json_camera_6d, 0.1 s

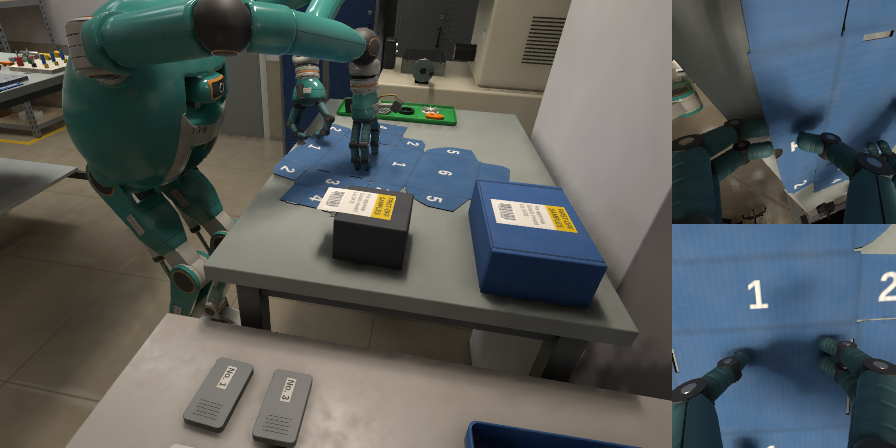R 76 -156 949, 10 88 47, -37 47 -80, 76, tips 0 -47 146, 12 46 147, -12 46 146. L -61 -215 1046, 6 99 16, 84 3 -55, 24, tips 0 21 129, 12 -22 131, -12 -18 130. Base. Camera 1246, 3 -84 -54
{"right": {"position": [0.076, -0.156, 0.949], "rotation": [0.924, 0.097, -0.369, -0.369, 0.472, -0.801], "gripper": 0.076, "thumb": [0.000, -0.047, 0.146], "index": [0.012, 0.046, 0.147], "middle": [-0.012, 0.046, 0.146]}, "left": {"position": [-0.061, -0.215, 1.046], "rotation": [0.543, -0.164, 0.824, 0.837, 0.034, -0.545], "gripper": 0.024, "thumb": [0.000, 0.021, 0.129], "index": [0.012, -0.022, 0.131], "middle": [-0.012, -0.018, 0.130]}, "base": [0.000, 0.000, 0.000]}

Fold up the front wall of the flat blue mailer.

{"right": {"position": [0.073, -0.139, 0.957], "rotation": [0.927, 0.103, -0.360, -0.365, 0.464, -0.807], "gripper": 0.073, "thumb": [0.000, -0.045, 0.147], "index": [0.012, 0.046, 0.147], "middle": [-0.012, 0.043, 0.148]}, "left": {"position": [-0.057, -0.219, 1.040], "rotation": [0.635, -0.217, 0.741, 0.742, -0.094, -0.664], "gripper": 0.019, "thumb": [0.000, 0.021, 0.129], "index": [0.012, -0.020, 0.130], "middle": [-0.012, -0.013, 0.128]}, "base": [0.000, 0.000, 0.000]}
